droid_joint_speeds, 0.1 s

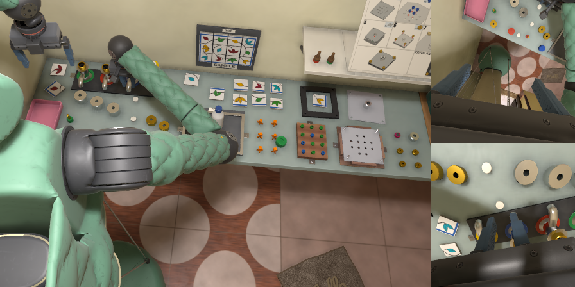R joints 26 33 -39 108 42 -105 54, 677 -196 928, 0 0 -100, 17 98 0, 26. L joints 164 -2 -140 135 -17 33 -126, 442 -37 1348, 0 0 -100, 0 -100 0, 110. Torso joints 895. Camera -303 -366 2200, 47 -10 -88, -11 -99 6

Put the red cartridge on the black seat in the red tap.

[-0.32, 0.20, -0.09, 0.40, -0.06, 0.10, 0.24, 0.73, 0.00, 0.01, 0.00, -0.01, 0.00, 0.01, -0.01, 0.00, -0.004]
